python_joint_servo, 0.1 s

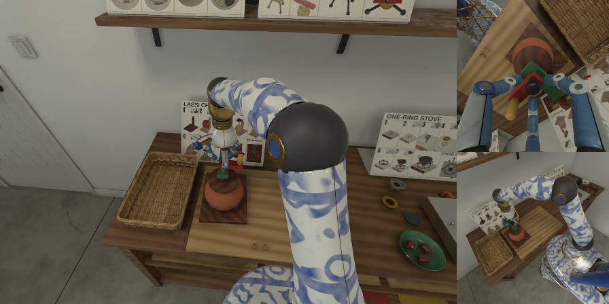R joints -24 28 3 86 -1 66 13, 507 222 293, 0 0 -100, 97 25 0, 43, tips 0 -30 147, 25 15 146, -26 15 146. Torso joints 580. Base. Camera 21 159 826, 70 7 -71, 9 -100 0
arm.servo_j([-0.424, 0.483, 0.050, 1.500, -0.023, 1.160, 0.228])
arm.gripper.move(0.043)
arm.move_thumb(0.000, -0.030, 0.147)
arm.move_index(0.025, 0.015, 0.146)
arm.move_middle(-0.026, 0.015, 0.146)
torso.move(0.580)
base.move(0.000, 0.000, 0.000)

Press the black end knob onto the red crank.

arm.servo_j([-0.419, 0.444, 0.051, 1.496, -0.020, 1.184, 0.223])
arm.move_index(0.026, 0.014, 0.146)
